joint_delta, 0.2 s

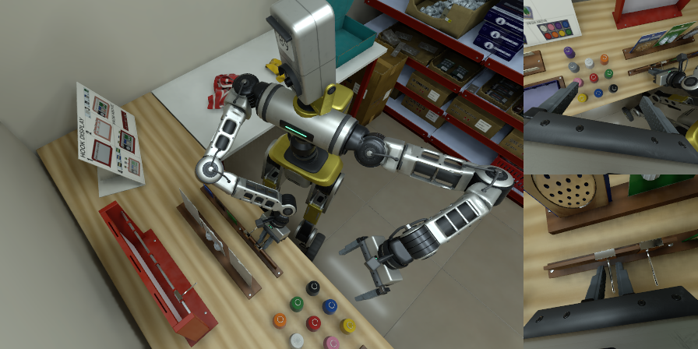R joints 72 -4 -119 100 -137 88 135, 343 36 32, 49 -14 -86, -28 -96 -1, 19. L joints 36 101 -25 121 -66 67 -20, 377 333 328, 36 -36 -86, -71 -71 0, 110. Torso joints 475. Base. Camera 688 245 1147, -45 -29 -84, -55 84 1

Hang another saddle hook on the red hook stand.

R500500500500500500500481 B500500500
